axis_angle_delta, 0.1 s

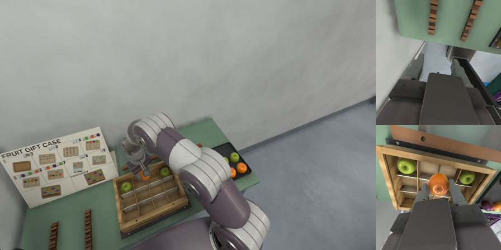R 471 6 125, 0 -1 -100, 37 -93 1, 52. L 244 408 169, -1 0 -100, 0 -100 0, 70. Base. Camera 16 -30 884, 63 -28 -72, -40 -92 0

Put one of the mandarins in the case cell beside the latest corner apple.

right position: 0.7 3.2 -0.1; rotation: 0.48 -0.19 -0.86 1.8; gripper: 4.8
left position: 0.0 0.0 0.0
base: 0.0 0.0 0.0
